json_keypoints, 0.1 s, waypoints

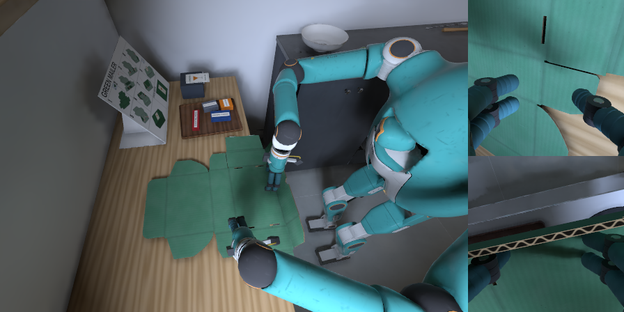R 488 -47 818, 11 1 -99, 16 99 3, 66, tips 0 -42 145, 12 41 146, -12 41 146. L 639 164 874, 9 -48 -87, -2 88 -48, 49, tips 0 33 145, 12 -33 147, -12 -33 147. Base. Camera 671 352 1508, -8 -60 -80, -99 14 0
{"right": {"points": [475.1, -48.8, 937.5, 480.9, -89.7, 816.9, 495.0, -5.0, 819.5], "thumb": [0.0, -42.1, 145.2], "index": [11.5, 40.8, 146.4], "middle": [-11.5, 41.0, 146.4]}, "left": {"points": [628.5, 221.6, 979.2, 638.2, 194.1, 857.8, 639.3, 133.9, 891.0], "thumb": [0.0, 33.0, 145.4], "index": [11.5, -32.7, 146.8], "middle": [-11.5, -32.9, 146.8]}, "base": [0.0, 0.0, 0.000]}

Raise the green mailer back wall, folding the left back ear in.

{"right": {"points": [475.6, -48.7, 931.5, 480.9, -90.3, 810.9, 495.3, -4.0, 813.5], "thumb": [0.0, -42.8, 145.2], "index": [11.5, 41.2, 146.4], "middle": [-11.5, 41.2, 146.3]}, "left": {"points": [640.4, 247.6, 973.4, 655.9, 203.9, 859.6, 656.8, 159.6, 889.2], "thumb": [0.0, 28.0, 144.4], "index": [11.5, -28.7, 145.8], "middle": [-11.5, -28.9, 145.8]}, "base": [-0.2, 0.2, 0.000]}
